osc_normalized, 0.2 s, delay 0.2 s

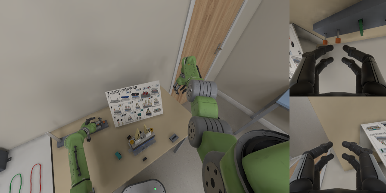R 663 -421 201, 0 0 -100, -1 100 0, 22, tips 18 -19 146, 18 19 147, -18 19 146, -18 -19 146. L 600 250 86, 79 -22 -57, 26 96 -1, 22, tips 18 20 146, 18 -18 145, -18 -19 145, -18 19 145. Base. Camera 112 -18 820, 66 -14 -74, -21 -98 0

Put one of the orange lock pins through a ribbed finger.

[0.000, 0.000, 0.000, 0.000, 0.000, 0.000, 0.65, 0.000, 0.000, 0.000, 0.000, 0.000, 0.000, 0.000, 0.000, 0.000, 0.000, 0.000, 0.000, -0.003, 0.003, -0.012, 0.000, 0.000, 0.000, 0.76, 0.000, 0.024, 0.021, 0.000, -0.048, 0.028, 0.000, -0.048, 0.028, 0.000, 0.048, 0.028, 0.000, 0.000, 0.000]
